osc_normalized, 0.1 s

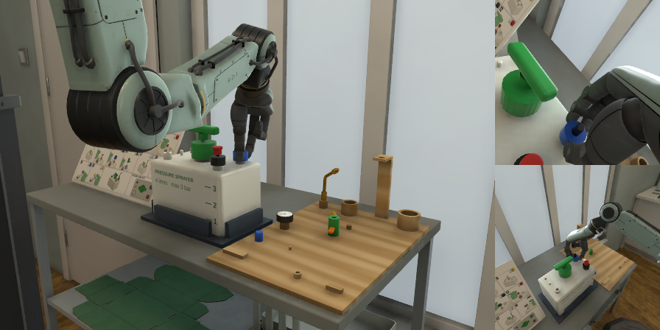R 215 487 178, -14 2 -99, 13 99 0, 24, tips 17 35 148, 32 79 150, 7 78 150, -14 48 73. Base. Camera 301 -458 385, -7 97 -24, 100 7 -1

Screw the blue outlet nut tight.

[0.000, 0.000, 0.000, 0.001, -0.005, -0.177, 0.85, 0.000, 0.000, 0.000, 0.000, 0.000, 0.000, 0.000, 0.000, 0.000, 0.000, 0.000, 0.000, 0.000, 0.000, 0.000]
